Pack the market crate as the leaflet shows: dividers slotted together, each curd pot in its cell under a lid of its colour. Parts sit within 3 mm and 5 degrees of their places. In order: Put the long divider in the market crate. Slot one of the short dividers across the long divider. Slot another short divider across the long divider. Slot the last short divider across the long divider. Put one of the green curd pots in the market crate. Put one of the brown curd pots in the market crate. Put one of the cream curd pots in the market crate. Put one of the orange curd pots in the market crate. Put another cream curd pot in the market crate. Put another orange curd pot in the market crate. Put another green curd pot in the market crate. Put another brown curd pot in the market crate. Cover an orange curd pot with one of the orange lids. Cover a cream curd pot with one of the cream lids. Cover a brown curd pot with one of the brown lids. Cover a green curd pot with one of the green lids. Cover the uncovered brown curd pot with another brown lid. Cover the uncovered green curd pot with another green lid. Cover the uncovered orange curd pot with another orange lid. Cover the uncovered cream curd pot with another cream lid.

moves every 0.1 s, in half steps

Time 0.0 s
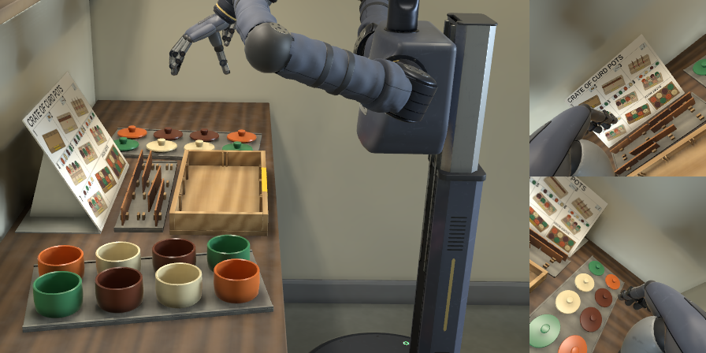C521 R489612791500600500400500501096t515488623i521606624m504606625r487607622l472604602e582580831 L464607691500600500600500500096t515512623i521394624m504394625r487393622l472396602e502577613

hold
Lm500502500
Li498500500m500519499r500511501l500502501
Li496500500m500544485r500542494l502524507
Li495500500m501555462r502563467l506554496
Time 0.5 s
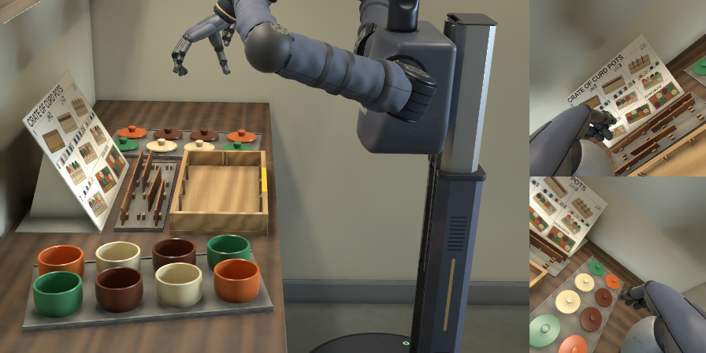C521 R489612791500600500400500501096t515488623i521606624m504606625r487607622l472604602e582580831 L464607691500600500600500500086t515512623i518395624m504428617r487423620l473411608e502577613

Lm502541456r503551448l507561468
Li498500500m502518469l504537454
Lm501504487l502511463
Lm500501494l500500484
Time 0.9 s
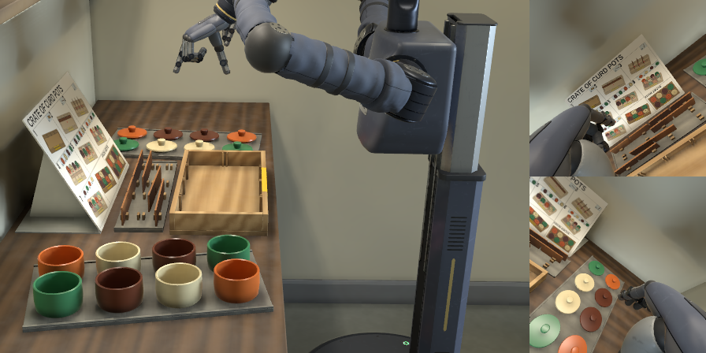C521 R489612791500600500400500501096t515488623i521606624m504606625r487607622l472604602e582580831 L464607691500600500600500500072t515512623i516395624m506456578r490460571l479461563e502577613

Lm500500495r500499495l501500495
Ll500500498
R498506504498502500500
R493514510496504500500e496522508
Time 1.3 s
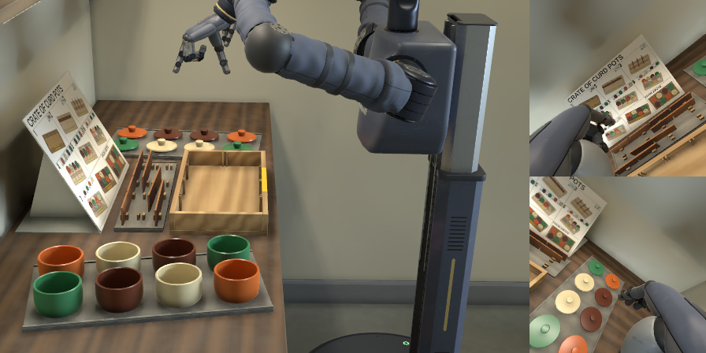C521 R489612792500600499400500502096t515488623i521606624m504606625r487607622l472604602e582580831 L464607691500600500600500500072t515512623i515394624m506456574r490459567l479461560e502577613

R489522513494506500500e491540514
R485532515490508499500e481552513
R479542513488510499500e479564515
R474552507488510497500e465570512
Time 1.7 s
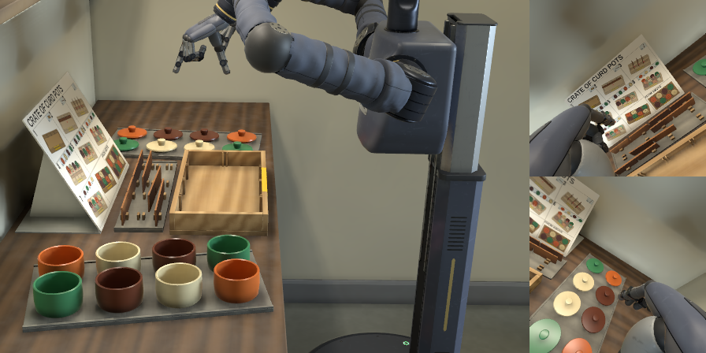C521 R485620794501600491400501508096t515488623i521606624m504606625r487607622l472604602e579591834 L464607691500600500600500500072t515512623i515394624m506456574r490459566l479461560e502577613

R466558498488508495500e453580509
R459564484490506495500e442588505
R454568467492504496500e430586496
R449566451494500496500e421578485
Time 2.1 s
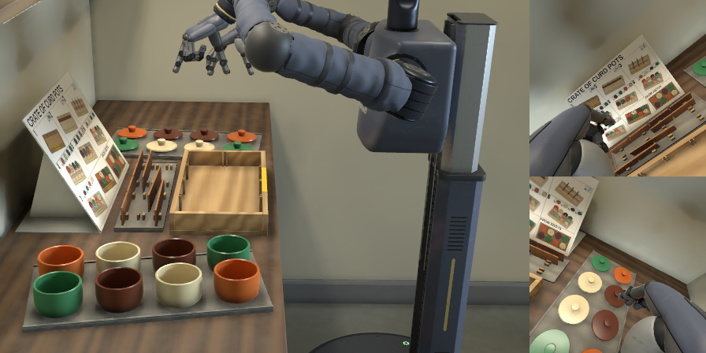C521 R476634789504599484401506512096t515488623i521606624m504606625r487607622l472604602e566609834 L464607691500600500600500500072t515512623i515394624m506456574r490459566l479461560e502577613

R444558433496498496500e409570477
R443550419500496496500e402560466
R445540409504494498500e404548460
R450532401508492500500e403532452
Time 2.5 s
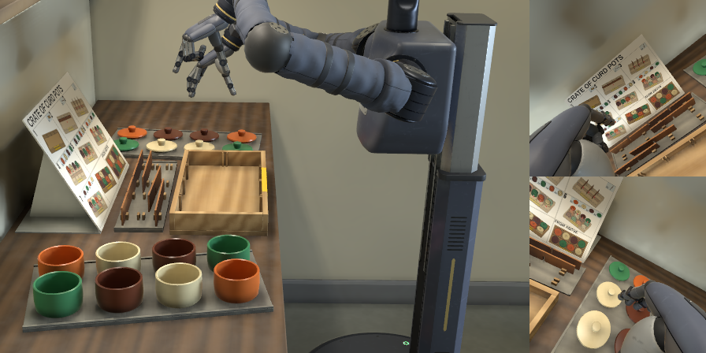C521 R464645771507599485401509508096t515488623i521606624m504606625r487607622l472604602e545623827 L464607691500600500600500500072t515512623i515394624m506456574r490459566l479461560e502577613

R456522399510492505500e407524447
R461512404512492507500e417514447
R469504410512492507500e425504448
R477498421512492507500e437496452
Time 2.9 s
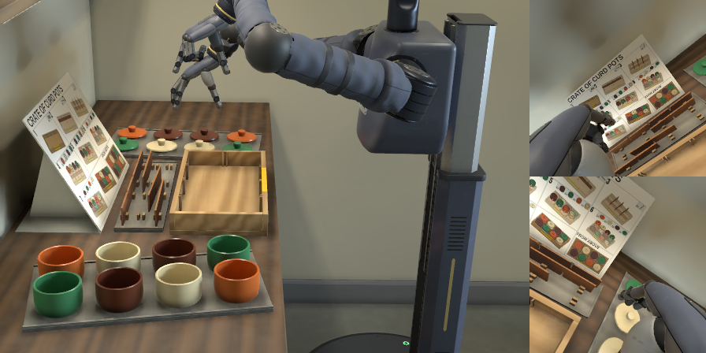C521 R456647751504600494400504502096t515488623i521606624m504606625r487607622l472604602e526626816 L464607691500600500600500500072t515512623i515394624m506456574r490459566l479461560e502577613

R482498435512492507500e450492461
R487496451510494507500
R494496468506496504500
R497498484
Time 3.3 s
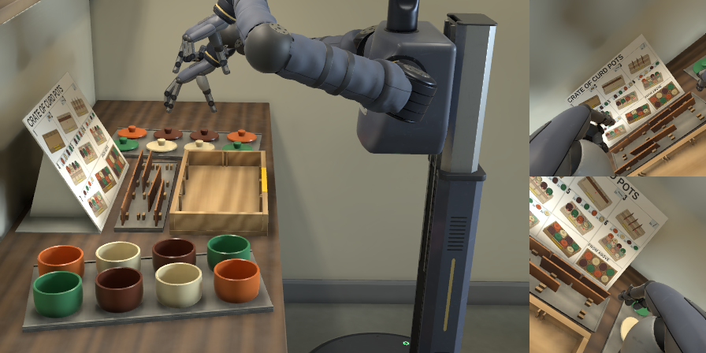C521 R453646742501600500400501499096t515488623i521606624m504606625r487607622l472604602e518625808 L464607691500600500600500500072t515512623i515394624m506456574r490459566l479461560e502577613

R498500496500500502500
hold
hold
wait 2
Ri501500500r500495501
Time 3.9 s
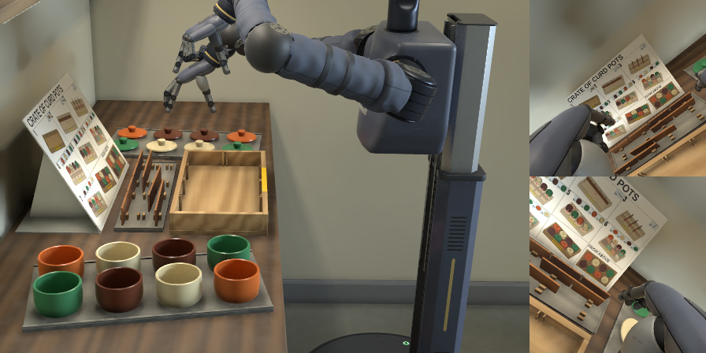C521 R453647742500600500400500499096t515488623i521606624m504606625r487607622l472604602e517625808 L464607691500600500600500500072t515512623i515394624m506456574r490459566l479461560e502577613

Rm501500500r500472499l501485506
Ri502500500m502500500r501440477l505454502
Rr502442452l507437477
Rr505467448l506453454
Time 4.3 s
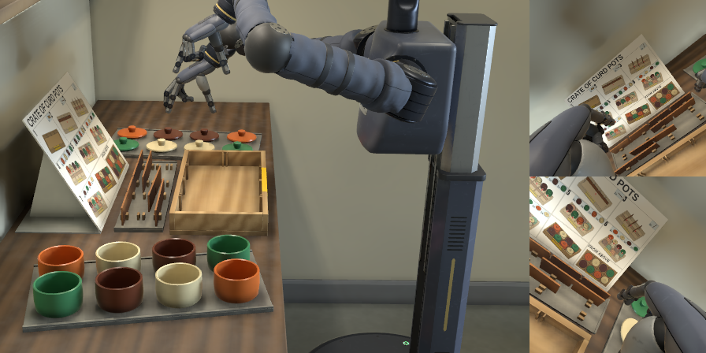C521 R453647742500600500400500499096t515488623i523605624m506606625r490542587l477546594e517625808 L464607691500600500600500500072t515512623i515394624m506456574r490459566l479461560e502577613

Rr503492468l504482458
Rr500499492l500499479
Rr500500498l501500496
R496502498500500498500t500506501i501490501m500493500r499500498l501500497 L498502498t500494502i500506502
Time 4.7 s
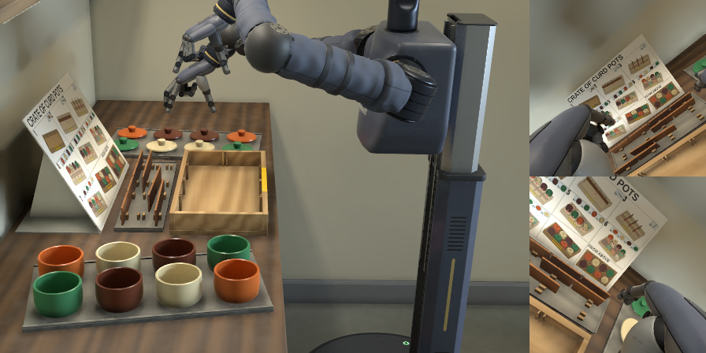C521 R453647742500600500400500499096t515488623i523605624m506606625r490540568l479538562e517625808 L464607691500600500600500500072t515512623i515395624m506456574r490459566l479461560e502577613

R484510493500500496500t500512501i501485501m500488500 L490512491500500498500t500488501i500511501
R465522488500500492500t500512501i500486500m500488500r500500498l500501498 L479526483500500496500i500512501
R439538480501500488500t500513500i500489500m500488500 L462544472500500494500t500489500i500511500
R419548475501498484500t500512500i500488500m500488500 L448558463500498492500t500489500i500512500
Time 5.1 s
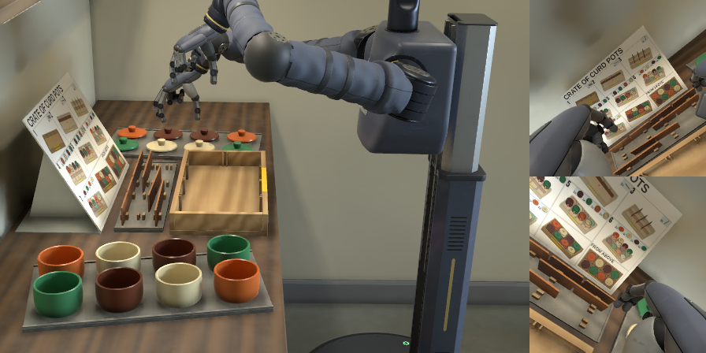C521 R443653739508600500400508499070t515503624i524587625m506591625r490540566l479539560e513626802 L458614687504600500600496500050t515498624i516410625m506456574r490459566l479461560e502581610

R409556473501498482500t500513500i500487500m500488500 L440568457501498490500t500487500i500512500
R408556471501498482500t500513500i500488500m500488500 L438570454501498490500t500488500i500511500
R411554473501500484500t500511500i500488500m501488500e453490413 L439570452501498490500t500489500i500512500
R423546478501500486500t500510500i500488500m501488500 L440568455501500490500t500490500i500512500
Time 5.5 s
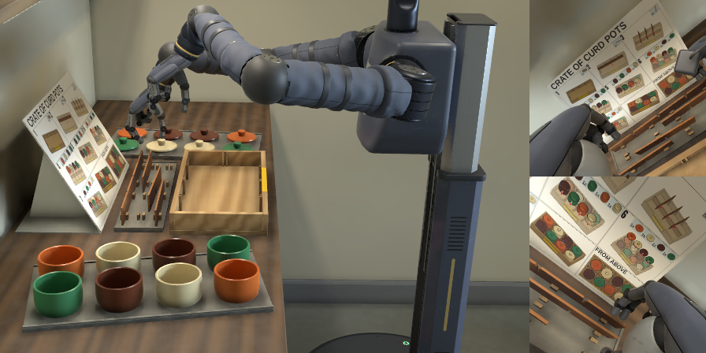C521 R425665733522597501403522498040t515518624i524571625m506575625r490540566l479539560e502626784 L445629677512599501599488501028t515483625i516425626m506456574r490459566l479461560e501591606

R447534485500500492500t500509500i500488500m500488500 L440570455500500492500t500491500i500512500e498530492
R469520490500500496500t500509500i500495500m500488500 L440572457498498492500t500491500i500511500e496530500
R486508497t500510500i500494500m500494500 L442570459498498492500t500490500i500506500
Rt500509500m500494500 L446574461500500492500t500498499i500503499
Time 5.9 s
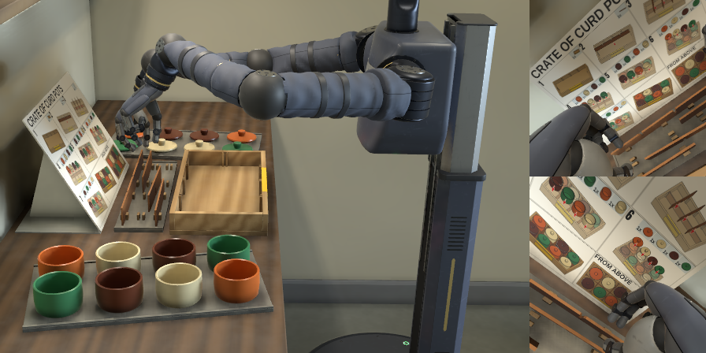C521 R419668731526597501403526497020t515528624i524563626m507563626r490540566l479539560e498624774 L433643668519598500598481502012t515474625i516437626m506456574r490459566l479461560e500598606

Rt500504500 L448578461500498492500t500490497i501512496m500500499r500500498l500500499
Rm500499500 L452580465500498494500t500496500i500502500m500500501r500500499l501500500
Rt500505498i499497499m500497498r500500499l500500499 L460580472500500496500t501491498i501508498m500500499r500500499l500500499
Rt500502500i499500500m500499500r500501500l501500500 L471572478500500496500t502483494i503514494m500500497r500500497l500500498
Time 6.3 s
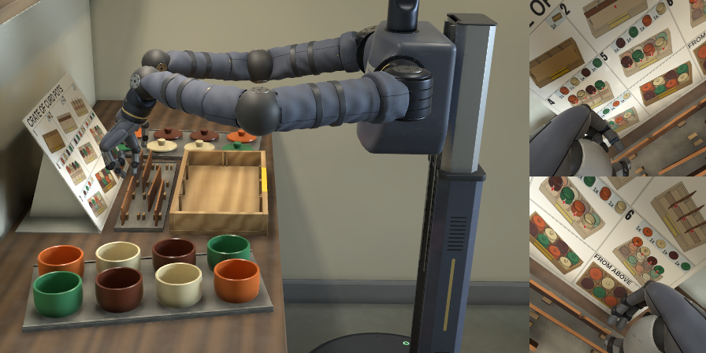C521 R419669731525597501403525498009t515535624i523558625m506559625r490540566l479539559e498625774 L422663660525597501597475502000t516465623i517445624m506456573r490460565l479461559e498607609

Ri500501500l501500500 L485550489t500502501i500498501m500500501r500500501l500500501
Rr500500501 L496528498t500498500i500501500m500500499r499500500l501500500e498506504
L500512500t499507503i498490503m500500502r500500502l500500501
hold
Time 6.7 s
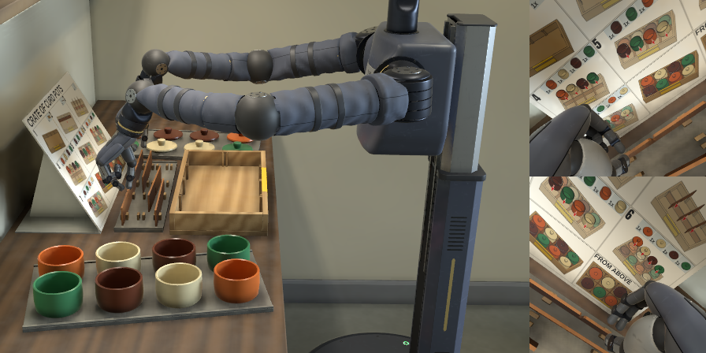C521 R419668731525597501403525497010t515534624i524560625m506559626r490540566l479539559e498625774 L421668659525597501597475503000t516464623i517443624m506456573r490460565l479461559e498610611

hold
hold
R500512500 L500512500
R500526498 L500526500
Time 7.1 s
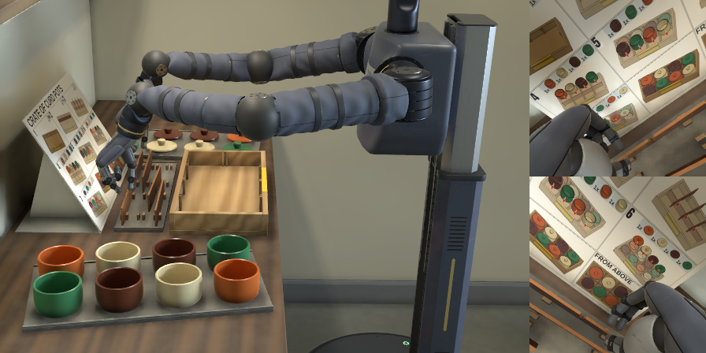C521 R419670731525597501403525498010t515534624i524560625m506559626r490540566l479539559e498625774 L421670659525597501597475503005t515467624i516439625m506456574r490460566l478461559e498611611

R498534498 L500534500
R498534500 L498534500
R500530500 L500532500
R502524500 L500524500
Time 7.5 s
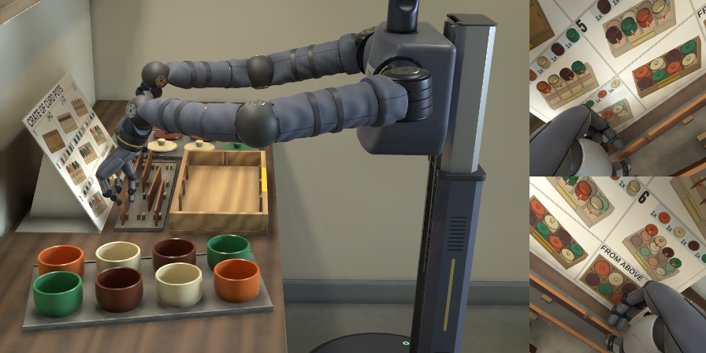C521 R418677731525597501403526497010t515534624i524560625m506559626r490540566l479539559e499628773 L421677659525597501597475503005t515467624i516439625m506456574r490460566l478461559e498615611

R502514500 L500512500
hold
hold
Rt500505500i500496500m500495500 Lt500495500i500503500
R500498500i500495500m500494500 L498498500t500494500
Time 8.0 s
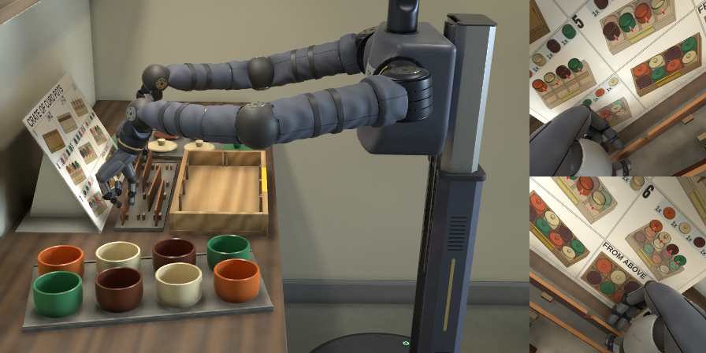C521 R419678731525597501403525497009t515535625i524559625m506558626r490540566l479539559e499629773 L421678659525597501597475503004t515467624i516439625m506456574r490460566l478461559e498615612

R500490500t500505500i500495500m500494500 L498490500i500504500
R500480500t500504500i500494500 L500480500t500495500i500504500
R500470500t500502499i500498500m500498499 L500470500t500495500i500504500
R502462500t501508497i499497498m499496497r500500499l500500499 L500462500t500495500i501504500
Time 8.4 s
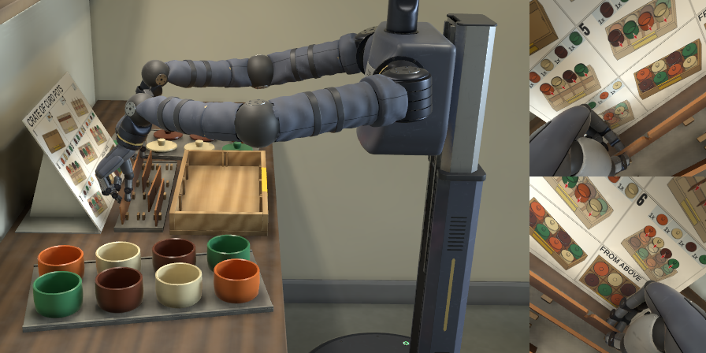C521 R419675731525597501403525498002t515538625i524554626m507554626r490540566l479539559e498628773 L421675659525597501597475503000t515461625i516443626m506456574r490460566l478461559e498614611

R502444500t501514495i498496497m499493496r500500497l500500497 L502444500t500497499
R506428500t502516494i498494497m499493496e495462510 L508428500t501492497i502509497m500500498r500500498l501500499
R536428498500500504500r500500497 L534428498500500504500t501487494i502514494m500500497r500500497l501500497
R570442496500500508500t502514495r500500497l501500497 L568444496500500508500t501486494i502514494m500500497
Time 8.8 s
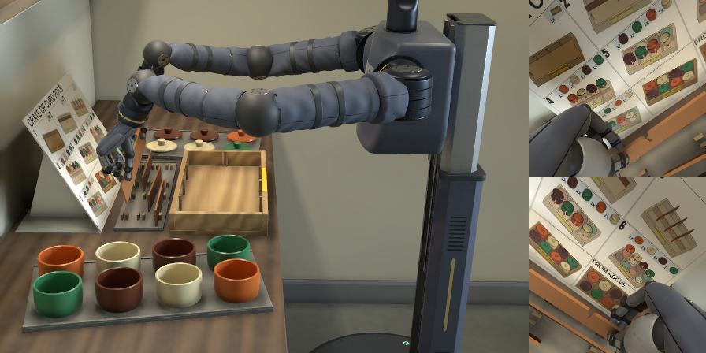C521 R421661731524597501403524498000t515540624i523554625m506554625r490540563l479539557e498622777 L423661659524597501597476503000t515459624i517445626m506456572r490460564l479461558e499607607

R596468495501500512500t502513495m500492496 L594468495499500512500t501485494i502514494m500500497r500500497l501500497e541482418
R609488494501500514500r500500497 L607488494499500512500t501486495m500500497r500500497l501499498e549488417
R614500495499500512500t501513495r500500497l500500498 L613500492501502512500m500500497l501499498e548498427
R614502495499502512500 L613504494501502512500m500500497r500500497l500500498e550502433
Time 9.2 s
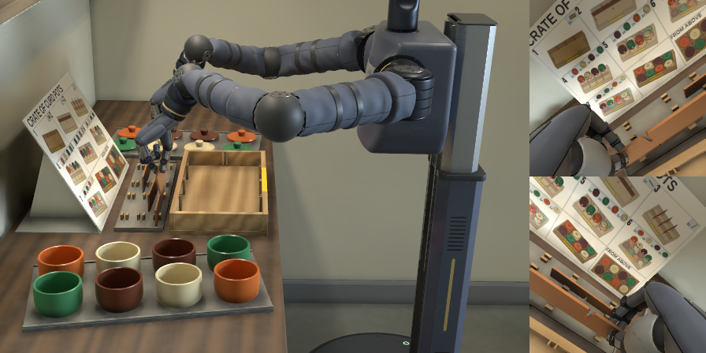C521 R443657729513599501401513498000t515540624i523554625m507554625r491540560l479539554e507627793 L445657657514599501599486502000t515459624i516445625m506456569r491460561l480460555e509605590

R614500495499502512500r499501497l500501498 L613504494501500512500e547502443
R614502495501500512500 L611502494499500512500t502486495m500500497r500499497l500500498
R609508494501500510500 L607508494499502512500
R594514495500500508500r500501499l500501499 L595516493499502510500
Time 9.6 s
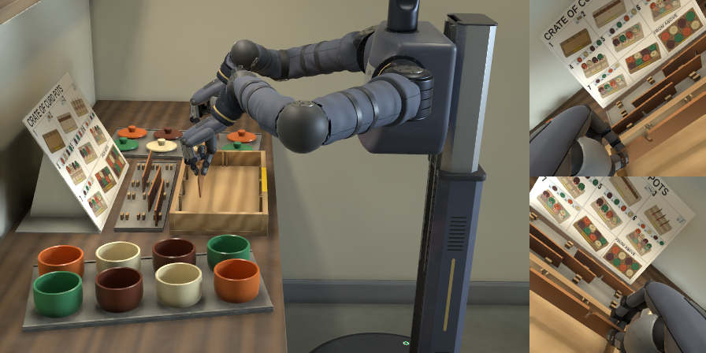C521 R467657728503600501400503498000t515540624i523554625m507554625r490540557l479540552e514631802 L468657656503600501600497502000t515459624i516445625m506456566r491459558l479460553e519606579

R562522496500500506500 L560524495500500506500m500500497r499499499l500499499
R528528498 L526528499
R508520500r500502499l500501499 L506520500
R500508500 Lm500499499r500499499l500499499
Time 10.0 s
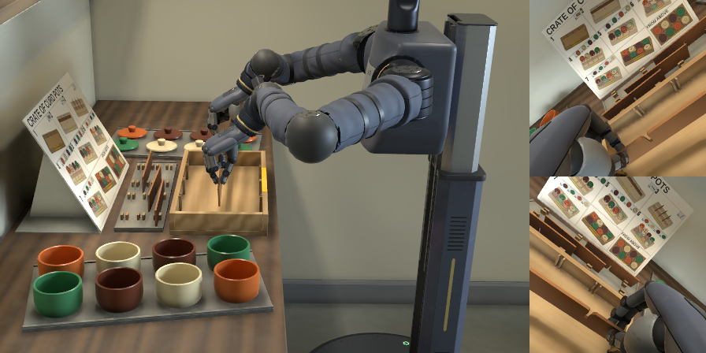C521 R476661728500600501400500498000t515540624i523554625m507554625r490542557l478541551e518634804 L476662656500600501600500502000t515459624i516445625m506456563r490458557l479459552e521609577

hold
hold
R502504500500500502500 L502502500500500502500
R502508500500500504500 L502506502500500504500
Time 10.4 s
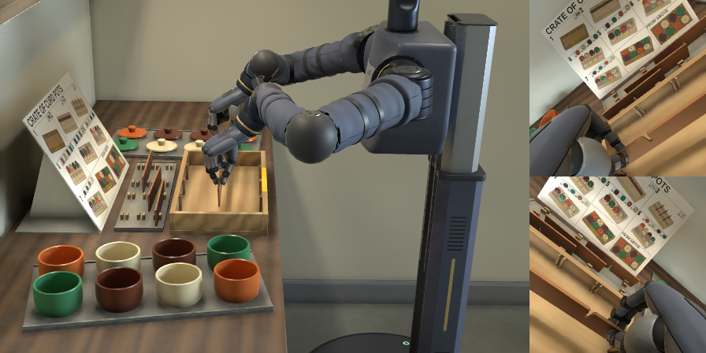C521 R476662728499600501400499498000t515540624i523554625m507554625r490543556l478542550e518634804 L477662656500600500600500502000t515459624i516445625m507455562r490458556l478459551e521609577

R504510502498500506500 L504506502500500506500
R502510502498500506500 L504506500498500506500
R502510500 L504508500
R500510500 L502512500
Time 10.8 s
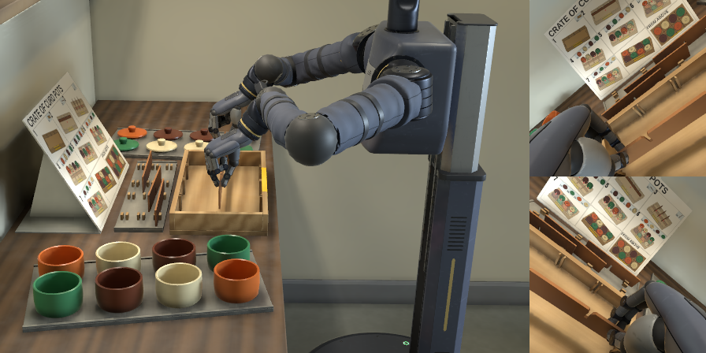C521 R476664728496600500400496498000t515540624i523554625m507554625r490543556l478542550e520636805 L477664656496600499600504502000t515459624i516445625m507455562r490458556l478459551e521611577

R500512500e502498502 L500514500e500500500
R500512498 L498512500
R500506496 L500506496
R500502494 L502502494
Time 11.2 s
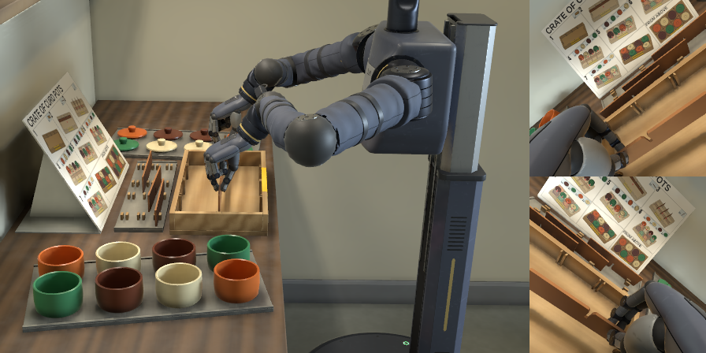C521 R476666727496600500400496498000t515540624i523554625m507554625r490543556l478542550e520636806 L477666656496600499600504502000t515459624i516445625m507455562r490458556l478459551e521611577

R500504496 L500500496
R500508498498500500500 L500502500
R500514500496500500500 L500506500496500500500
R500518502 L500510502
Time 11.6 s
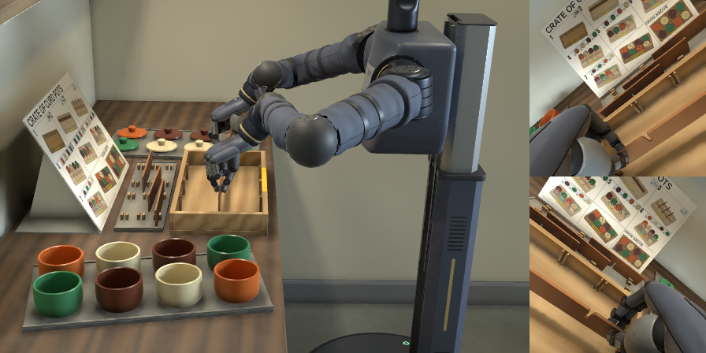C521 R476668727496600499400496499000t515540624i523554625m507554625r490543556l478542550e521637806 L477667655496600498600504502000t515459624i516445625m507455562r490458556l478459551e521611577

R500512500498500500500
hold
hold
hold
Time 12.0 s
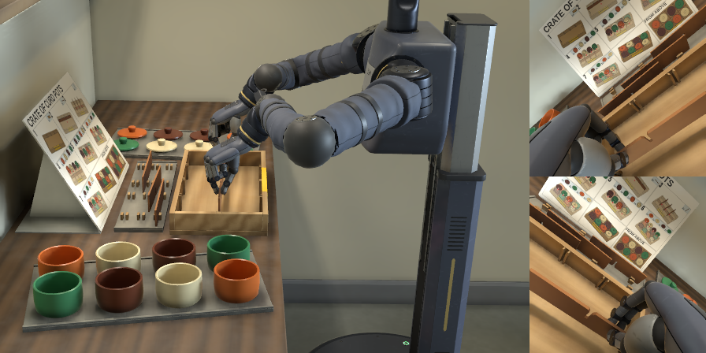C521 R476670727496600498400496499000t515540624i523554625m507554625r490543556l478542550e522638806 L477668655497600498600503502000t515459624i516445625m507455562r490458556l478459551e521612578

R500510500 L502510500500500502500
R500522500 L502520500
R502530500 L502528500
R500530500 L500530500
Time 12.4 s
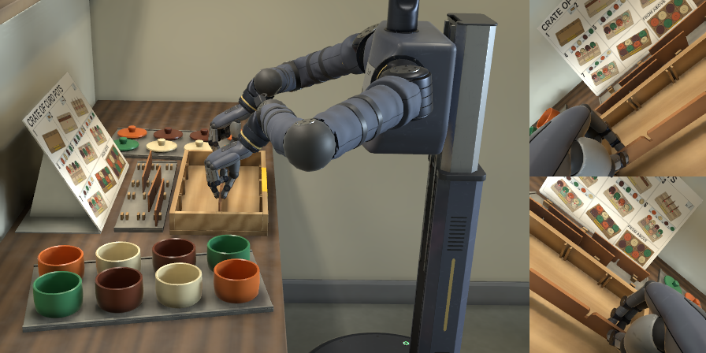C521 R476674727496600498400496498000t515540624i523554625m507554625r490543556l478542550e523639807 L477672655496600498600504502000t515458624i516445625m507455562r490458556l478459551e521614578

R500524498 L500524500
R500514498 L500516500
R502508500 L500508500
hold
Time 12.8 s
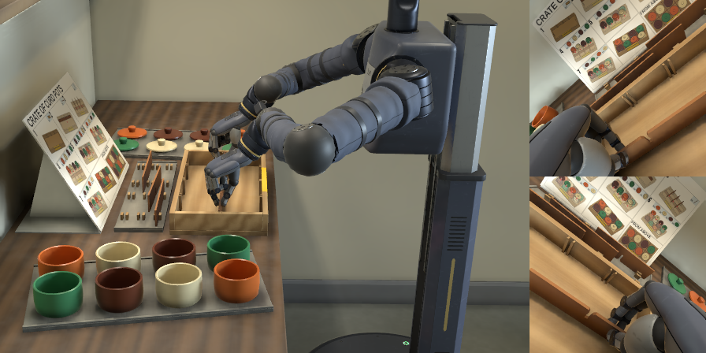C521 R476677727496600498400496498000t515540624i523554625m507554625r490543556l478542550e524641807 L477676655496600497600504502000t515459624i516445625m507455562r490458556l478459551e521616578

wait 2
Rt501506498i500497499m499496498 Lt501493498i501507498
Rt499500500i500499500m500499500 Lt501500500i500501500
Rt500499500i500502500m500501500 Lt500501500i500499500
Rt500497500i500503500m500503500 Lt500503500i500497500
Rt500496500i500504500m500504500 Lt500503500i500496500
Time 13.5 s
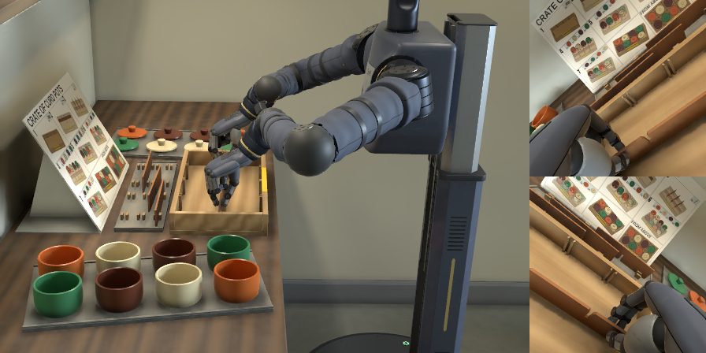C521 R476677727496600498400496498004t515538624i523557625m507557626r490543556l478542550e524641807 L477675655496600498600504502000t515461624i516442626m507455562r490458556l478459551e521616578

Rt500495500i500505500m500506500r500499502l500499501 Lt500507500i499495500m500500502r500501502l500501501
Rr500497503l501498505 Li499497500m500503504r500503503l501503503
Rt500497500i500502500r500498506l500499504 Lm500501505r500502506l500502505
Rr500499504l501498504 Lm500502505r500501504
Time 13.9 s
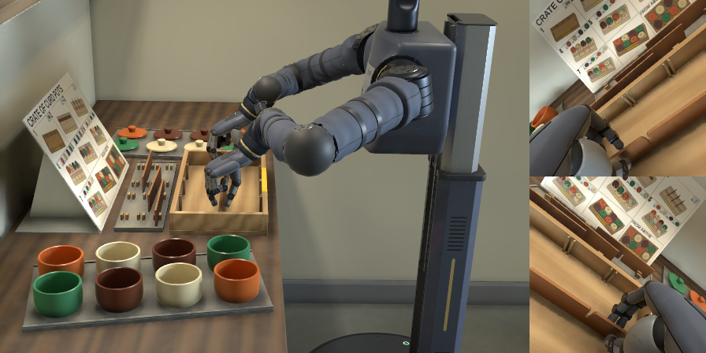C521 R476678727496600498400496499013t514533624i523561625m507562626r490540560l478540554e524641807 L477675656496600498600504502005t515467624i515439626m507457567r490460561l478461555e521616578

Rl500499504 Lm500500507r500500503l500500502
R500494500r500500502l500499504 L502492500r500500502l501500502
R500484500 L502478500m500499504r500500502
R500468500r500500502 L500454500r500500502e498470498
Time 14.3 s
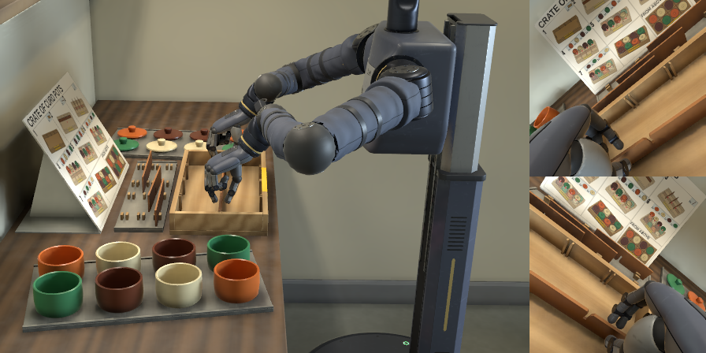C521 R476676727496600498400496499014t515533624i523561625m507562626r490540563l478539558e524641807 L477673656496600498600504502005t515468624i515439626m507457573r490460563l479461557e521615578

R500450500r500500502l501500501 L500428498m499500501r500500502l500500502
R500436498r500500502 L500424498r500500502
R500432498r500500502e476466497 L500444500m500500501l500500502
R500442500 L500468500
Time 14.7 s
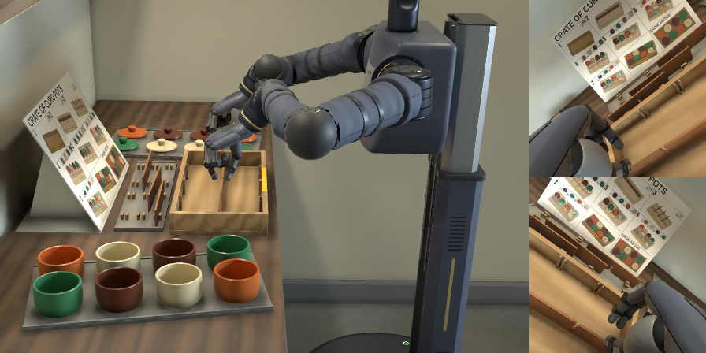C521 R476662727496600498400496499014t515533624i523561625m507562626r490540565l479539559e520635806 L477659655496600498600504502005t515468624i515439626m506457574r490460566l479461559e521608577

R500460500500500500500 L500486500
R500478500
hold
hold
